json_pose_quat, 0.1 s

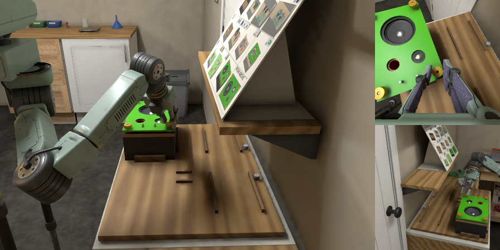R 640 9 164, 19 51 -84, 94 -34 1, 25. Base. Camera 680 -913 590, 2 90 -44, 100 -2 0
{"arm": {"position": [0.640, 0.009, 0.164], "rotation": [0.160, -0.783, -0.553, -0.235], "gripper": 0.025}, "base": [0.000, 0.000, 0.000]}

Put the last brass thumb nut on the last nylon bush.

{"arm": {"position": [0.641, 0.009, 0.165], "rotation": [0.157, -0.782, -0.554, -0.238], "gripper": 0.036}}
